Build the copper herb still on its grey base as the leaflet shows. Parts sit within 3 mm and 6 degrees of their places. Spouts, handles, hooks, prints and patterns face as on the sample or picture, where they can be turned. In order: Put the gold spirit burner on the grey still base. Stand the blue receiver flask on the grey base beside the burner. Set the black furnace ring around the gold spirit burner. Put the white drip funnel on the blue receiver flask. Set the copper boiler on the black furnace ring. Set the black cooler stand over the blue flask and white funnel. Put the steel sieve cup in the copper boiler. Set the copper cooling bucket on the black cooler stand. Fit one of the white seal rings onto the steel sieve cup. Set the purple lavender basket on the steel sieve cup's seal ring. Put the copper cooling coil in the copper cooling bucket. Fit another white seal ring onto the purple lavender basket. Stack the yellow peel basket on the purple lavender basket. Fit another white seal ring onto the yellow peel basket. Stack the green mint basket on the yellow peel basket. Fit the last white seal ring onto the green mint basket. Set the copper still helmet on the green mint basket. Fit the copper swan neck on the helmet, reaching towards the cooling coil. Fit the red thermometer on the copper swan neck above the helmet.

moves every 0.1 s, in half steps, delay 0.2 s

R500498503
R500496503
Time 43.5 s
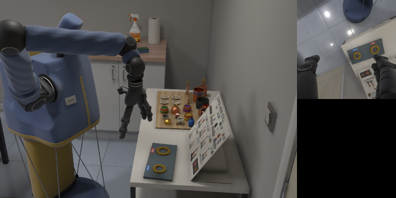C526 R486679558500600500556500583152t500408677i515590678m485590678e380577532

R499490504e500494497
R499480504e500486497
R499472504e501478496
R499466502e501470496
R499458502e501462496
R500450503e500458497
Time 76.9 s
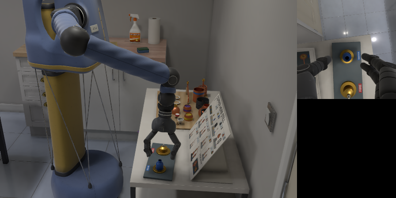C526 R515720569492597477404499528088t500444677i515554678m485555678e425591578

R544448595503502500500e561454527
R545458598503502500500e566458531
R545462601504502501500e566456534
R544468602506502500500e566458537
R544474602507504498500e562470536
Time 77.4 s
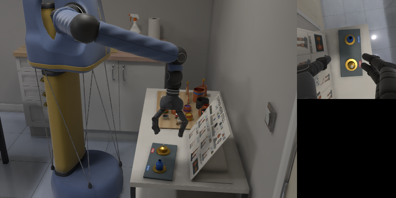C526 R527703593492597479405499530090t500443677i515555678m485556678e440577586

R545478603
R547480605504502498500e562490536
R547482605505502497500e565468547
R546484602507502498500e566470550
R545484603506502500500e564488545
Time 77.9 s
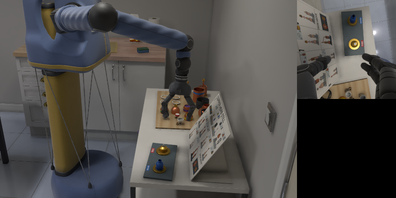C526 R539698620493598483405499532090t500443677i515555678m485556678e457568597

R547488605505502497500e561502543
R547490605505502497500
R545492603505504497500
R547490605505504497500
R547492605505502497500e559508551
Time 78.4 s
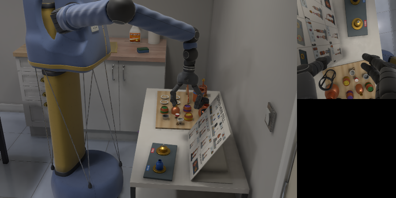C526 R553695648495599487406499534090t500443677i515555678m485556678e474566609

R547494605504502498500e560508556
R547496605505502497500e559512557
R544500605507502498500e556516557
R545502603505502497500e555520559
R545504603505502497500e555522562
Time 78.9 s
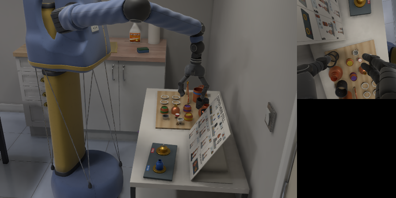C526 R566694675496600492407500537090t500443677i515555678m485556678e490568625

R545510603505502497500e554524563
R545514603505502497500e554526569
R546520602505502497500
R545528601505502497500
R543536596
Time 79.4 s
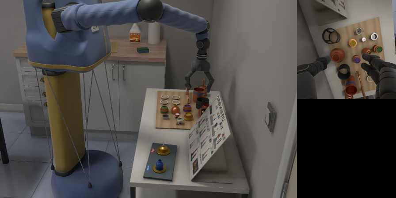C526 R579697702498600496408499539090t500443677i515555678m485556678e504573643

R540548591503502497500
R535564581503502497500
R527574566
R517572541e523554541
R508562521e513540525
